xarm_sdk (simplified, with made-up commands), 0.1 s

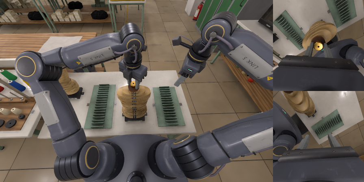R 359 -208 420, 7 14 -99, 88 -47 0, 66. L 360 2 383, 0 0 -100, -60 -80 0, 35. Base. Camera 44 -3 788, 56 -2 -83, -3 -100 0
right.set_servo_cartesian([358.6, -207.6, 420.0, -179.9, -8.9, 61.9])
right.set_gripper_position(506)
left.set_servo_cartesian([359.6, 1.6, 383.0, -180.0, 0.3, -37.1])
left.set_gripper_position(268)
base.move(0.0, 0.0, 0.0)

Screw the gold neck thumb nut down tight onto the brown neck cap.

right.set_servo_cartesian([358.7, -207.7, 420.0, -179.9, -8.9, 61.9])
left.set_servo_cartesian([359.7, 1.3, 382.5, -180.0, 0.2, -37.6])
left.set_gripper_position(342)
